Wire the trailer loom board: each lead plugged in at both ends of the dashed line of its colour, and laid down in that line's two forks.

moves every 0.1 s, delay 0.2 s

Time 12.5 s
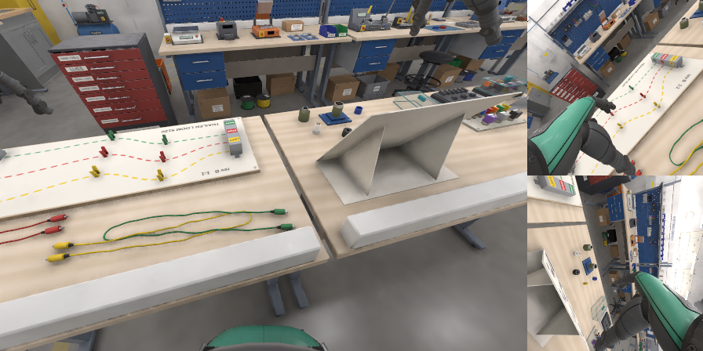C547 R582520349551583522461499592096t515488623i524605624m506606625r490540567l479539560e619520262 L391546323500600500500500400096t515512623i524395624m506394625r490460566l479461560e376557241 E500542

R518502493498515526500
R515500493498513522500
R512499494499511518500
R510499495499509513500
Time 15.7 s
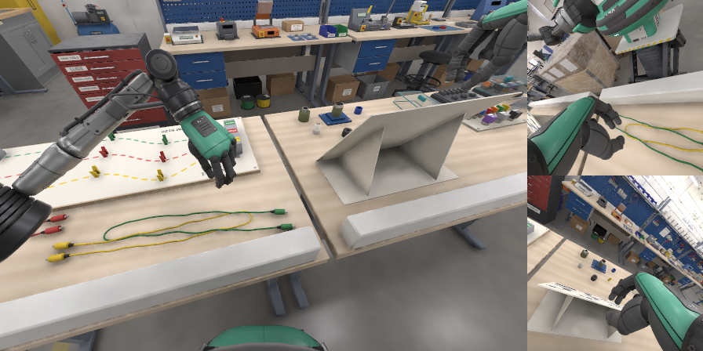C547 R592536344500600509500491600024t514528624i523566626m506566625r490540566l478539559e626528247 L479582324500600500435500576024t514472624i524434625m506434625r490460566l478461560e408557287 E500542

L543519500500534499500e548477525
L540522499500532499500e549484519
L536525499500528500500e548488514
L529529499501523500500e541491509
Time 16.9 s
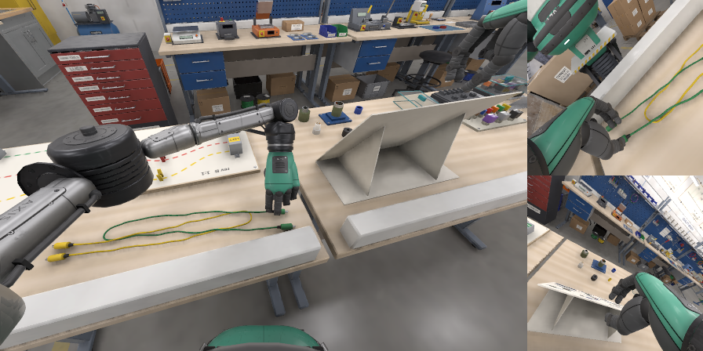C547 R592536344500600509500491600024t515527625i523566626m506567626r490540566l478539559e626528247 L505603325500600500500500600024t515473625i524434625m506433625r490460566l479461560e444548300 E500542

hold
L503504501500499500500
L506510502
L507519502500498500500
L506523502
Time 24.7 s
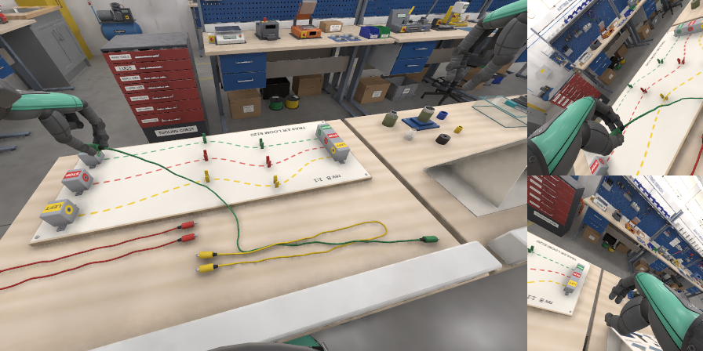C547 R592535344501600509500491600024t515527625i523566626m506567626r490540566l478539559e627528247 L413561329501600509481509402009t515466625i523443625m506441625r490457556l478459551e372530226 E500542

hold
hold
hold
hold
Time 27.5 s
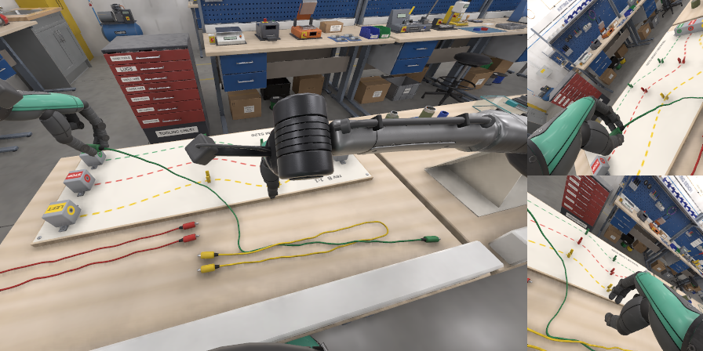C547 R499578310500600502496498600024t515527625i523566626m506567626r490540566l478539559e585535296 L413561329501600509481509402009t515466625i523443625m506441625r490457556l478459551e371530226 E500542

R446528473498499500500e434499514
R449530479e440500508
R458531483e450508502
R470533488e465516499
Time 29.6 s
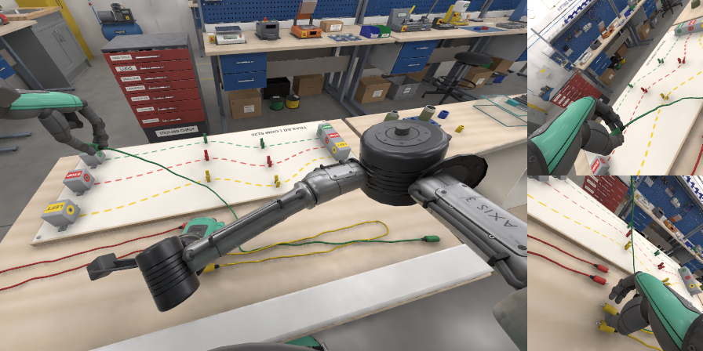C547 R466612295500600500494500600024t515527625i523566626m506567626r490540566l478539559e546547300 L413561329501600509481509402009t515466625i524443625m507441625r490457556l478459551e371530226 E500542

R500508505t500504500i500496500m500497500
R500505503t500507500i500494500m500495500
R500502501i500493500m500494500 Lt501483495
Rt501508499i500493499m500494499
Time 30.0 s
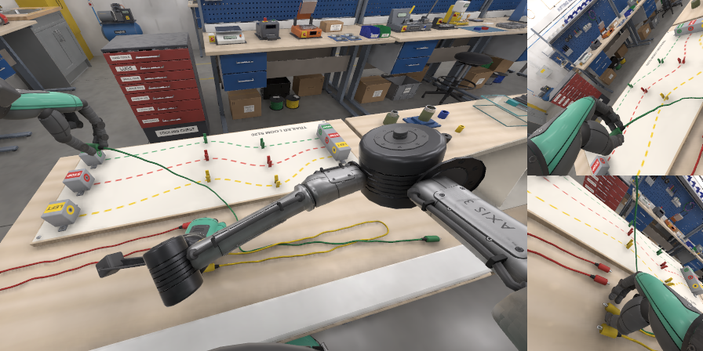C547 R466614297500600500494500600021t514528625i523563626m506564626r490540566l478539559e547548300 L413561329501600509481509402009t515466625i524443625m507441625r490457556l478459551e371530226 E500542

Rt501508499i500493499m500494499
Rt501503499i500498499m500495500
Rt501504499m501500500
R501503501t502513496i499495498m500497498r500500499l501500499
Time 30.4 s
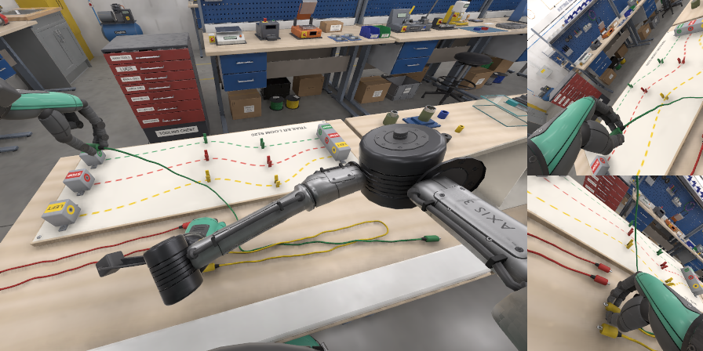C547 R466614297500600500494500600013t514531625i524558626m506558625r490540566l478539559e547548300 L413561329501600509481509402009t515466625i524443625m507442625r490457556l478459551e371530226 E500542

Rt502522493i498491497m500494496r500500497l501500497
Rt503527490i498488496m499491495
Rt503525491r500500497
Rm499491496r500500497l501500498
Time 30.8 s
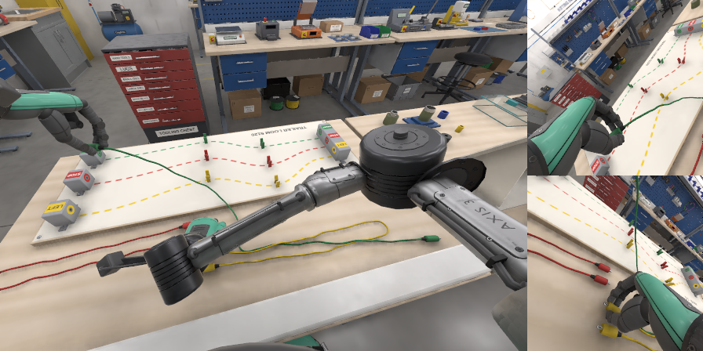C547 R466614297500600500494500600011t515533625i524558625m507558625r490540564l479539557e547548300 L413561329501600509481509402009t515466625i524443625m507442625r490457556l478459551e371530226 E500542

Rl501500498
Rr500500497l500500498
R500500501r500500497l500500498
R501496501e499494501 L500500500
R502487501r500501497l500501498 L499501498
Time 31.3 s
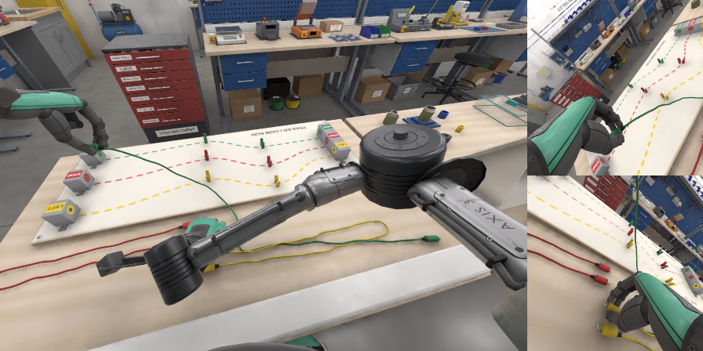C547 R466614297500600500494500600010t515533625i524558625m506558625r490540560l479540554e547548300 L413561329501600509481509402009t515466625i524443625m507442625r490457556l478459551e371530226 E500542

R503477501 L496501493499500500500
R506467501 L490504481496499501500
R509463501r500501499l500501499 L484507469494498501500
R510466501e511483502 L478511458492498501500
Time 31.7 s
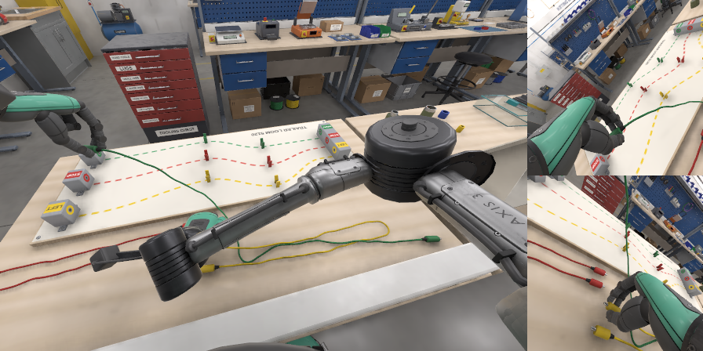C547 R468606297500600500494500600010t514533624i524558626m506558625r490540557l479541552e549544301 L411562325501600507482507402009t515466625i524443625m507442625r490457556l478459551e371530222 E500542

R508474501e509485502 L473514450491498501500t501482494
R505484501i497488495r499501499l500501499 L470515446490497502500t501480493i499507497m499511495
L470515446489497502500t501478491i499509496m499512494
L471515448489497501500t502477491e519498457
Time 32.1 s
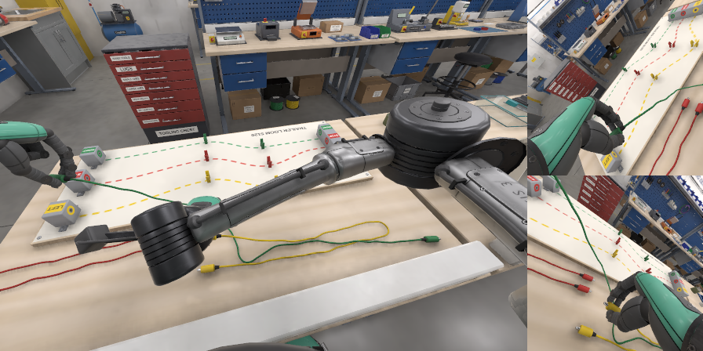C547 R471595298500600500494500600010t514533624i524558625m506558625r490542556l478542551e552538302 L399568303499600493486493401009t515466625i524443625m506442625r490457556l478459551e376527204 E500542

L472517450490498501500
L474522455491498501500i498508497m499513494
L477527462492499501500
L481532471494499501500
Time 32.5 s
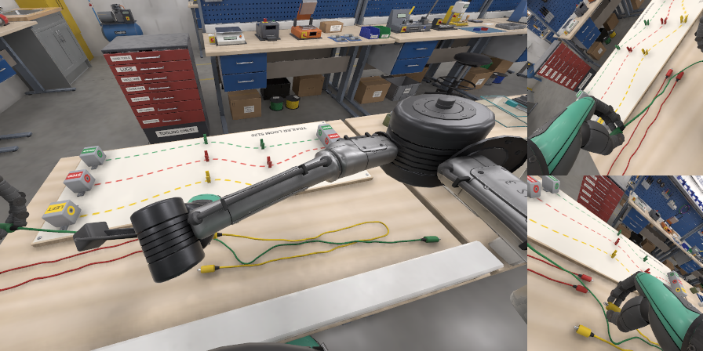C547 R471596298500600500494500600010t514533624i523558625m506558625r490542556l478542551e552538302 L388577283498598480489480403008t516465625i525443625m507442625r490457556l478459551e384526187 E500542

L484533478496500501500
L489527484497500501500
L493517490498500500500
R500499500 L497508495499500500500
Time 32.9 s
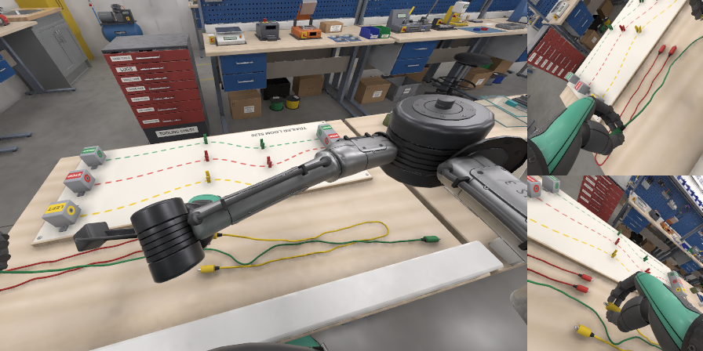C547 R471596298500600500494500600010t514533624i523558625m506558625r490542556l478542551e552538302 L383588275497597475489475404008t516465625i524443625m507442625r490457556l478459551e389524181 E500542

L499503498
L500501500
hold
hold
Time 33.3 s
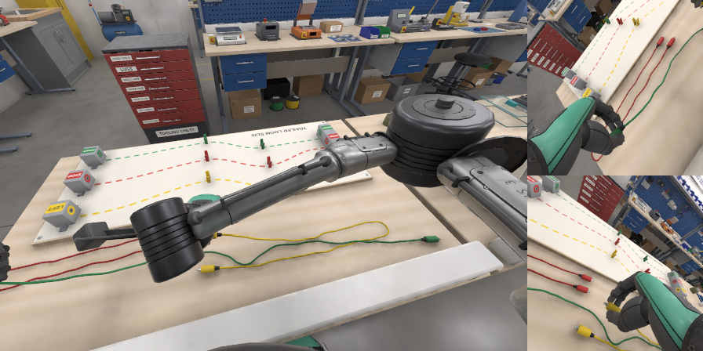C547 R471595298500600500494500600010t514533624i523558625m506558625r490542556l478542551e552538302 L382590274497597474489474404008t516465625i524443625m507442625r490457556l478459551e389524181 E500542

hold
R499503507500502500500
R498507517500505500500
R496512528500509500500
R494517534500511500500
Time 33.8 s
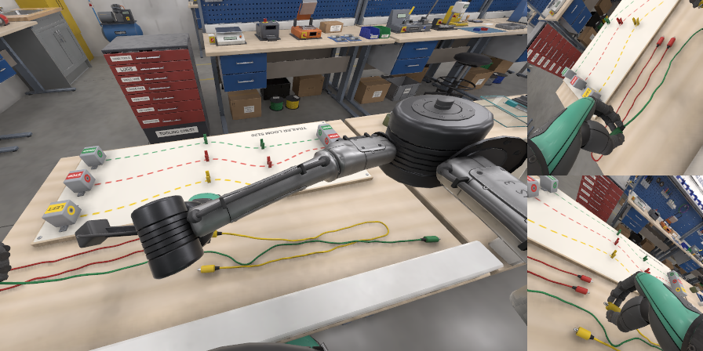C547 R470597301500600500497500600010t514533624i523558625m506558625r490542556l478542551e552539302 L382590274497597475489474404008t516465625i524443625m507442625r490457556l478459551e389524181 E500542

R494522530500510500500
R494525521500507500500
R495527510
R497527503e493510498
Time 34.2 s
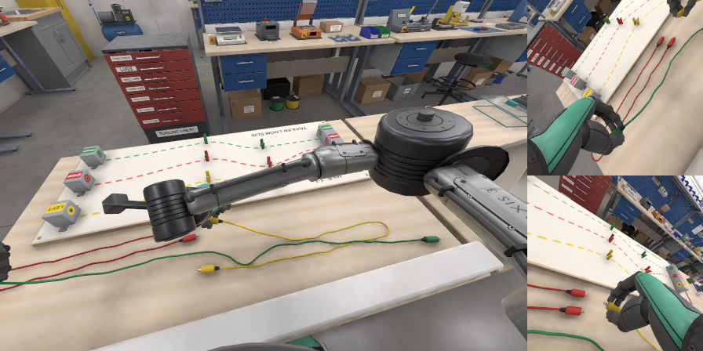C547 R468607313500600499511501599010t514533624i523558625m506558625r490542556l478542551e549544301 L382590274497597474489474404008t516465625i524443625m507442625r490457556l478459551e389524181 E500542

R498521499
R499514499t502518494i499491497m500493497r500501500
R500507500t501506498i500497499m500497499
Rt500499500i500501500m500501500r500499500
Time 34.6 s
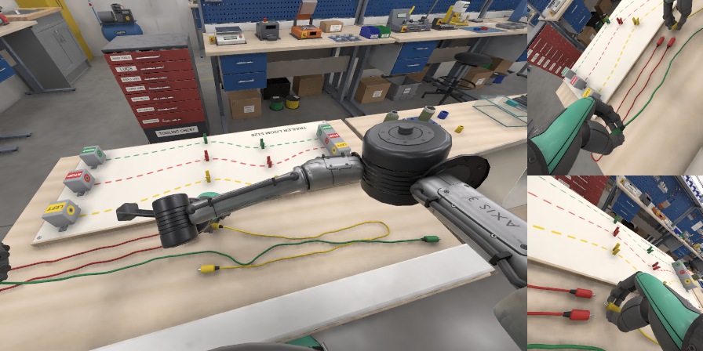C547 R467614313500600500511500599010t514533624i523558625m506558625r490542556l478542551e547547300 L382590274497597475489474404008t516465625i524443625m507442625r490457556l478459551e389524181 E500542

Rt500499500i499501500r500499500
Rt500498500i499502500m500502500
R500499500t500498500i500502500m500502500
Rt500495500i500507500m500506500r500500501l500499501
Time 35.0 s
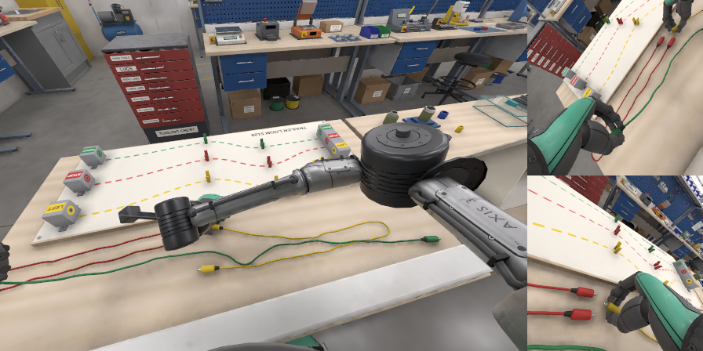C547 R467615313500600500511500599014t514531625i523560626m506560625r490541556l478542551e547548300 L382590274497597475489474404008t516465625i524443625m507442625r490457556l478459551e389524181 E500542

Ri500506500r500499504l501497503
Rt501498500r500501505l500499504
Rr500499506l501498504
Rl501499505
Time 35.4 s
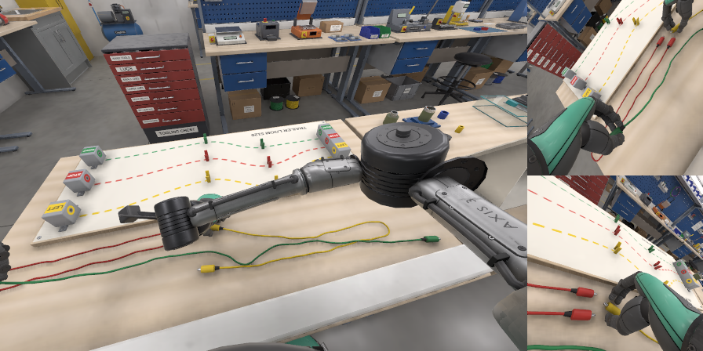C547 R467614313500600500511500599025t515527625i523566626m506566625r490541560l478540554e547548300 L382590274497597475489474404008t516465625i524443625m507442625r490457556l478459551e389524181 E500542

Rr500498504l501499504
Rr500500502l500500503
Rr500500502
Rl500500501
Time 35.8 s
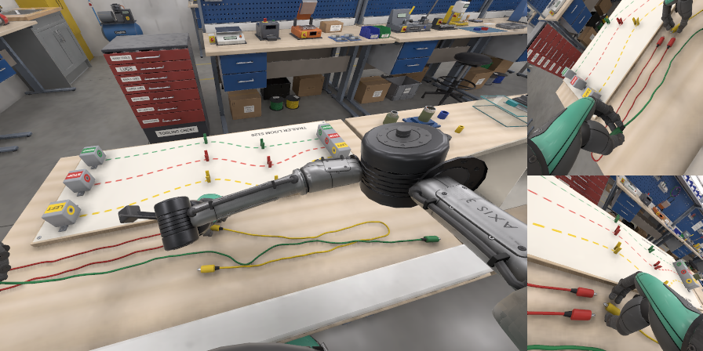C547 R467614313500600500511500599024t515527625i523566626m506566625r490540565l478539559e547547300 L382590274497597475489474404008t516465625i524443625m507442625r490457556l478459551e389524181 E500542

Rr500500501
Lt500477491i498507497
R500499500
R500493500
R501486500
R504476499
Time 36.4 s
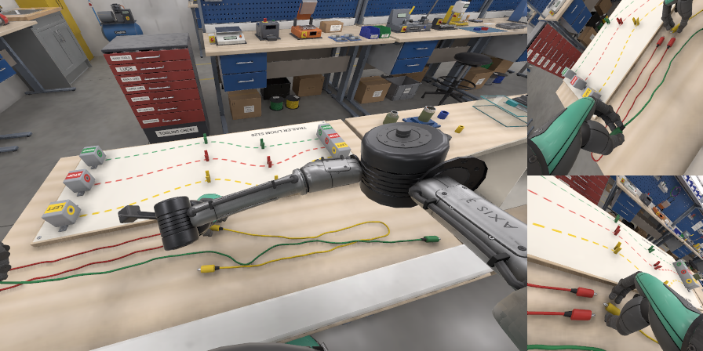C547 R467614313500600500511500599024t515527625i523567626m506566625r490540566l478539559e547547300 L382590274497597474489474404008t515465625i524443625m507442625r490457556l478459551e389524181 E500542

R509469499
R522467499500499500500e523481504
R537471499t500498500i500502500m500503500e538481503
R554477499500498499500t500492500i500508500m500508500e555483499
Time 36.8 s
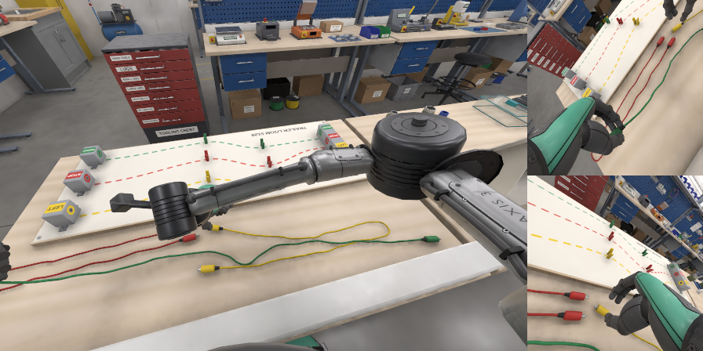C547 R471602313500600500511500599024t515527625i523567626m506566625r490540566l478539559e552542301 L382590274497597474489474404008t515465625i524442625m507442625r490457556l478459551e389524181 E500542

R564482498t500488500i500512500m500512500e566486492
R569484497500498500500m500510500e572488483
R568484499500498500500e573487475
R560484512499497499500e567488470 L500500499
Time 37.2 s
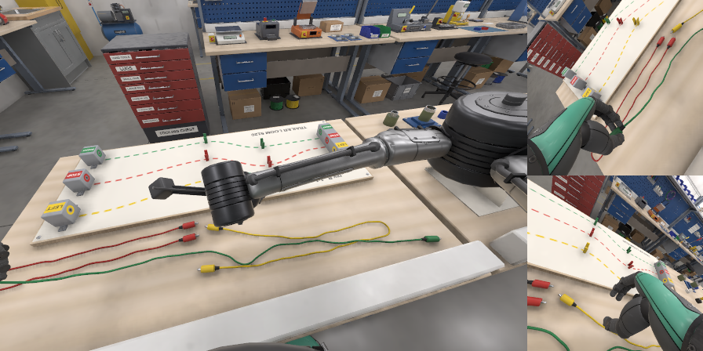C547 R495594312500600500508500600045t515517625i523577626m506577625r490540566l478539559e577536298 L382590274497597475489474404008t515465625i524442625m507442625r490457556l478459551e389524181 E500542

R553485526499497499500e556489467
R554485534e553491462
R562488533500498500500e553495453
R574491527500498500500e554499441
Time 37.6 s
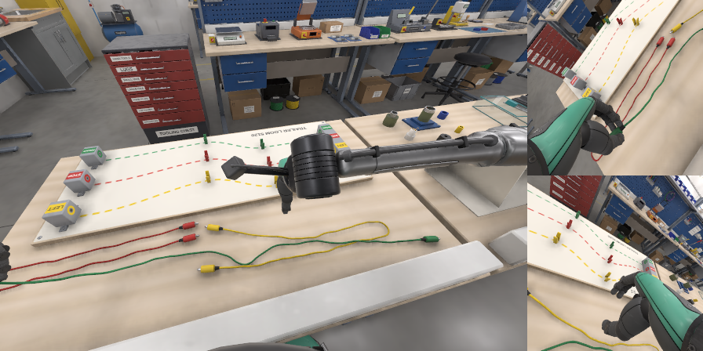C547 R518588320500600500505500600049t515515625i523579626m506579625r490540566l478539559e602531285 L382590273498597475489474404008t515465625i524442625m507442625r490457556l478459551e389524181 E500542

R583496520501498500500e551502430
R590501509501498500500
R593504499501498499500
R591506486500498499500
